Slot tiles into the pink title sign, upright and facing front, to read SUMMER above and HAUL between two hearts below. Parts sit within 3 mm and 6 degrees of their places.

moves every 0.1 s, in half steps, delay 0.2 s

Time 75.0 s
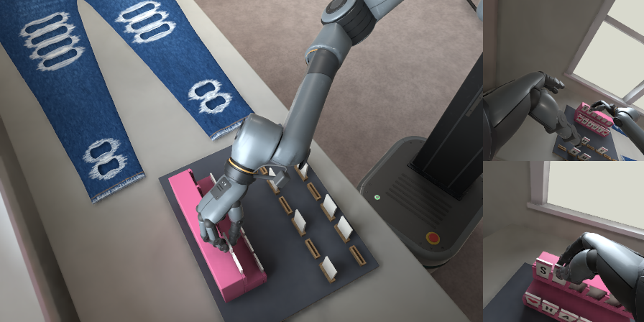C560 R483695318512590458412490454002t517537624i524556625m506555625r487542557e549653425 L596637303423547543548499588096t517513622i529394624m506393625r482393621e728642319

R500488500t500492500i501507500m500508500r500499503
R503478501t500492500i501509500m500509500r500499505
R511466507t500493500r500498506
R524466515m500504500r500499506
R552484530501502502500e502524558
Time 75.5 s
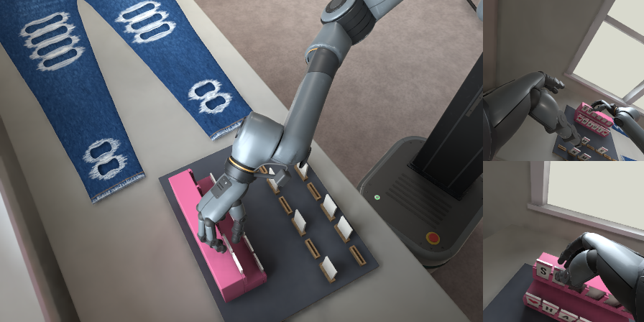C560 R485691318512590458412490454019t517529624i525565624m506564624r487541562e548653427 L596637303423547543548499588096t517513622i529394624m506393625r482393621e728642319

R579508542499504503500r500500503e516542575
R589526549498504501500
R589534549498504501500
R587542548498506501500
R584546544
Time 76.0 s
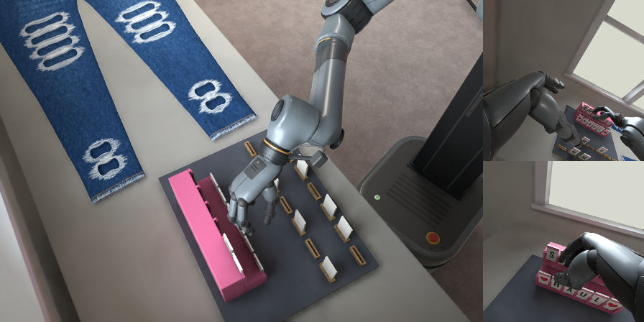C560 R503693329508590457411487457022t517528624i525566624m506566624r487540566e553663445 L596637303423547543548499588096t517513622i529394624m506393625r482393621e728642319

R576548541500504500500
R566548535501504502500e541528543
R548542526
R530534515
R514524506
